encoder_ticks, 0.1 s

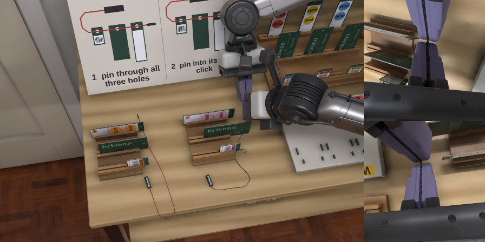R joints -7 3 -16 83 46 -74 85, 302 -47 61, -10 68 -73, 99 14 0, 1. L joints -17 0 -30 93 0 -47 120, 295 -1 68, 40 -35 -85, -92 -12 -38, 2. Torso joints 669. Base. Camera 475 443 884, -3 -46 -89, -100 4 2
1966,2084,1870,2990,2573,1207,3016,1,1859,2053,1708,3107,2045,1508,3411,2,669,0,0,2048

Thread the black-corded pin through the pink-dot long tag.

1968,2083,1868,2990,2568,1205,3022,15,1859,2053,1708,3108,2045,1508,3410,0,669,0,0,2048
